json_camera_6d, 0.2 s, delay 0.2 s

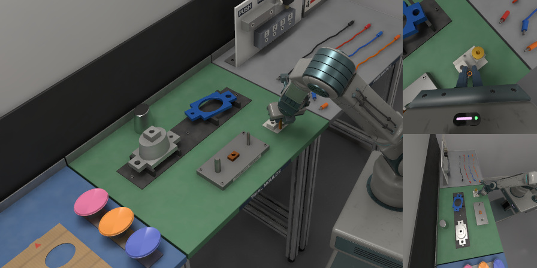R 260 -51 1862, -7 28 96, 97 -20 12, 10. Base. Camera 1307, -6 -72 -69
{"arm": {"position": [0.260, -0.051, 1.862], "rotation": [-0.223, -0.939, 0.261, 0.973, -0.196, 0.125], "gripper": 0.010}, "base": [0.000, 0.000, 0.000]}

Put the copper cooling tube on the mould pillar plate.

{"arm": {"position": [0.259, -0.071, 1.842], "rotation": [-0.223, -0.939, 0.261, 0.972, -0.196, 0.126], "gripper": 0.000}, "base": [0.000, 0.000, 0.000]}
